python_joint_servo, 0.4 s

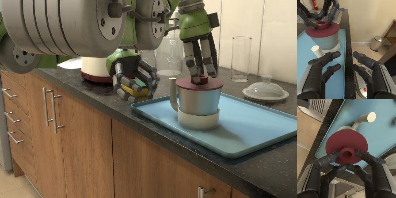R joints -27 -24 95 43 41 -144 48, 469 -68 127, 14 -20 -97, 86 50 2, 33, tips 18 -23 146, 18 26 147, -18 7 141, -18 -6 141. L joints 14 -27 62 63 122 -150 57, 397 71 73, -13 -85 -51, -99 15 -1, 29, tips 19 22 147, 18 -23 146, -18 -22 147, -18 23 146. Torso joints 784. Base. Camera -192 -585 333, 65 70 -30, 73 -68 -1
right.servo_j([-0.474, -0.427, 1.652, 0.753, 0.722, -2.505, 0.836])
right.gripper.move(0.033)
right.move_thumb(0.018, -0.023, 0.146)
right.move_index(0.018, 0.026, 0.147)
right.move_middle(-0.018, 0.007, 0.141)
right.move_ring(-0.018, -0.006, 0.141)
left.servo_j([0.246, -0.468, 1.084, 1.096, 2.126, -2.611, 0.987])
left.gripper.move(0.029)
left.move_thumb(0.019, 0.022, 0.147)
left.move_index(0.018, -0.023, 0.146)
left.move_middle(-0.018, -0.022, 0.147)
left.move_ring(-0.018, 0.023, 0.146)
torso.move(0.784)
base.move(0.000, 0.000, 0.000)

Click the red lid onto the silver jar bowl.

right.servo_j([-0.484, -0.425, 1.654, 0.745, 0.723, -2.508, 0.845])
right.gripper.move(0.018)
right.move_thumb(0.018, -0.009, 0.142)
right.move_index(0.017, 0.001, 0.138)
right.move_middle(-0.018, 0.004, 0.140)
right.move_ring(-0.018, -0.004, 0.140)
left.servo_j([0.247, -0.468, 1.085, 1.095, 2.127, -2.613, 0.988])
left.gripper.move(0.030)
left.move_thumb(0.019, 0.022, 0.146)
left.move_index(0.018, -0.023, 0.147)
left.move_middle(-0.018, -0.022, 0.146)
